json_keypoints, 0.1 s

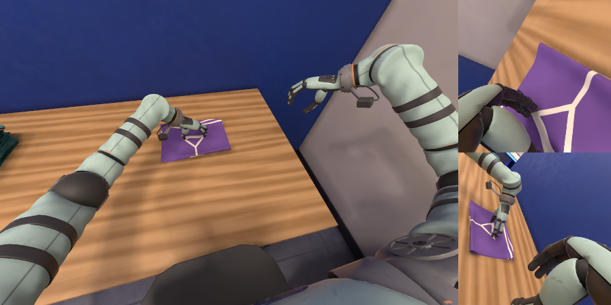R 484 -343 1040, 17 17 -97, 67 71 24, 38, tips 13 14 105, 18 65 105, 3 65 105. L 616 -17 841, 19 0 -98, -1 100 0, 70, tips 12 2 105, 18 -80 105, 3 -81 105. Base. Head -15 45. Camera 148 -23 1339, 57 -18 -80, -26 -97 4
{"right": {"points": [463.9, -363.6, 1156.4, 464.6, -363.6, 1032.9, 503.4, -322.4, 1046.9], "thumb": [12.6, 14.0, 104.6], "index": [17.7, 65.0, 105.3], "middle": [3.2, 64.9, 105.3]}, "left": {"points": [592.9, -17.8, 958.4, 615.4, 27.6, 840.7, 616.0, -62.5, 840.5], "thumb": [12.5, 2.2, 104.7], "index": [17.9, -80.3, 105.2], "middle": [3.2, -80.6, 105.4]}, "base": [0.0, 0.0, 0.000], "head": [-0.262, 0.786]}

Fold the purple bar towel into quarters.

{"right": {"points": [463.8, -363.3, 1156.5, 464.7, -363.2, 1033.0, 503.3, -322.2, 1047.0], "thumb": [12.5, 14.0, 104.6], "index": [17.7, 65.2, 105.3], "middle": [3.2, 65.1, 105.2]}, "left": {"points": [592.6, -17.4, 951.6, 615.2, 28.1, 833.8, 615.8, -62.1, 833.7], "thumb": [12.6, 1.4, 104.7], "index": [17.8, -80.5, 105.2], "middle": [3.2, -81.1, 105.4]}, "base": [0.0, 0.1, 0.000], "head": [-0.260, 0.785]}
